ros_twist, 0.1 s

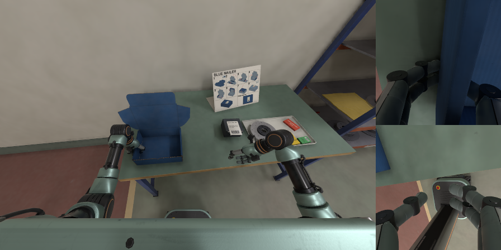R 390 -242 936, 7 42 -91, -7 -90 -42, 32, tips 0 -25 145, 12 24 147, -12 24 146. L 482 315 817, 1 -3 -100, 12 -99 3, 4, tips 0 17 144, 12 -4 144, -12 -4 145. Base. Head 0 52. Camera 125 -2 1545, 62 0 -78, 0 -100 0

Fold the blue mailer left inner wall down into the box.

right_twist: {linear: {x: 0.003, y: -0.002, z: -0.002}, angular: {x: 0.00, y: 0.00, z: 0.00}}
right_gripper: {position: 0.032}
right_thumb: {thumb_x: 0.000, thumb_y: 0.000, thumb_z: 0.000}
right_index: {index_x: 0.000, index_y: 0.000, index_z: 0.000}
right_middle: {middle_x: 0.000, middle_y: 0.000, middle_z: 0.000}
left_twist: {linear: {x: 0.008, y: 0.001, z: 0.017}, angular: {x: 0.00, y: 0.00, z: 0.00}}
left_gripper: {position: 0.000}
left_thumb: {thumb_x: 0.000, thumb_y: 0.020, thumb_z: 0.006}
left_index: {index_x: 0.000, index_y: 0.000, index_z: 0.000}
left_middle: {middle_x: 0.000, middle_y: -0.012, middle_z: 0.007}
cmd_vel: {linear: {x: 0.000, y: 0.000}, angular: {z: 0.00}}
head: {pan: 0.00, tilt: 0.00}
